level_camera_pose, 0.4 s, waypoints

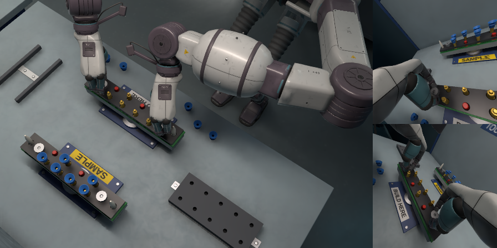R -236 956 619, -1 100 1, 0 1 -100, 8, tips 23 39 152, 23 79 154, 9 54 85. L -52 957 485, 0 100 -1, 0 1 100, 8, tips 19 -38 152, 24 -79 153, 9 -54 87. Base. Camera 1058, 2 89 45, 100 -2 0
R441739405499600501500501400008t500500500i500500500m500500500 L487739371500600499500501600008t500500500i500500500m500500500 B500500500

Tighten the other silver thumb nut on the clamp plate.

R441739405500600501456500410000t501523492i504476492m500500494 L487739371500600499544501590000t507474492i503522493m500500495
